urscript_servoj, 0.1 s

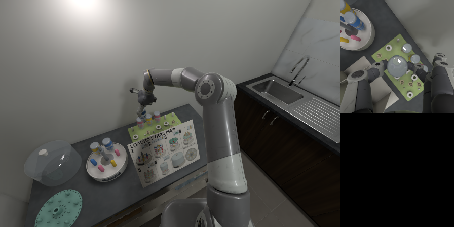R joints 3 49 43 75 -36 61 32, 694 331 275, 9 33 -94, 97 -25 0, 45, tips 0 -35 176, 30 103 173, 0 33 178, -30 95 176. Torso joints 854. Base. Camera 22 155 906, 71 -1 -70, -2 -100 0
servoj([0.0607, 0.8545, 0.7421, 1.3172, -0.6292, 1.0654, 0.5637])
rq_move(179)
set_thumb([0.000, -0.035, 0.176])
set_index([0.030, 0.103, 0.173])
set_middle([0.000, 0.033, 0.178])
set_ring([-0.030, 0.095, 0.176])
set_torso([0.854])
set_base([0.000, 0.000, 0.0000])

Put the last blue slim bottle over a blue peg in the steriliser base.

servoj([0.0203, 0.8419, 0.7787, 1.3305, -0.6357, 1.1058, 0.4748])
rq_move(204)
set_thumb([0.000, -0.026, 0.174])
set_index([0.030, 0.108, 0.170])
set_middle([0.000, 0.019, 0.175])
set_ring([-0.030, 0.095, 0.177])
set_base([0.000, 0.000, 0.0004])
